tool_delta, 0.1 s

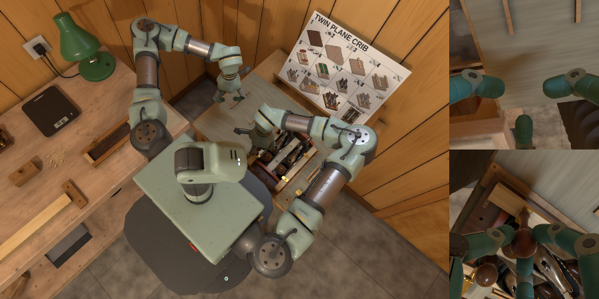R 133 1035 444, 0 100 -1, 61 1 79, 21, tips 0 -19 146, 16 8 146, -16 10 145. L 16 1003 655, 0 100 0, 91 0 -41, 40, tips 0 28 133, 24 -14 132, -24 -14 133. Base. Camera 1153, 0 92 39, 100 0 0

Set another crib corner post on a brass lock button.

R500500501500500563485t500507497i490495495m508494496 L500500500500500500499t500500500i500500500m501501500 B500500500
